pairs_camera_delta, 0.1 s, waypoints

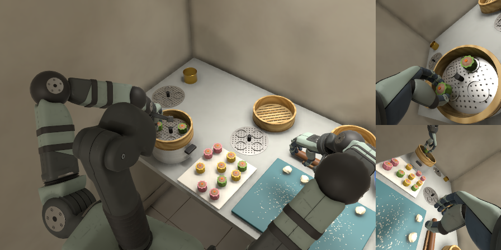R 332 96 1076, 0 61 79, -54 -67 51, 34, tips 13 16 105, 18 63 105, 4 63 105, -11 62 102. L -105 -1 1265, 7 70 71, -10 71 -70, 23, tips 13 -20 104, 20 -56 105, 5 -56 105, -8 -35 50. Base. Camera 1022, -7 -69 -72

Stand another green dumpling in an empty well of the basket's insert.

R: position x=+0 y=+0 z=+0 rotation rx=-0.3 ry=+0.3 rz=-0.2 grip=-1 thumb thumb_x=+0 thumb_y=+0 thumb_z=+0 index index_x=+0 index_y=+0 index_z=+0 middle middle_x=+0 middle_y=-1 middle_z=+0 ring ring_x=+0 ring_y=+0 ring_z=+0 | L: position x=+2 y=+13 z=+12 rotation rx=+0.1 ry=+0.1 rz=-0.1 grip=-15 thumb thumb_x=+0 thumb_y=-5 thumb_z=-1 index index_x=-1 index_y=+2 index_z=+0 middle middle_x=+0 middle_y=+2 middle_z=+0 ring ring_x=+0 ring_y=+0 ring_z=+0 | base forward=+0 left=+0 turn_left=+0.0
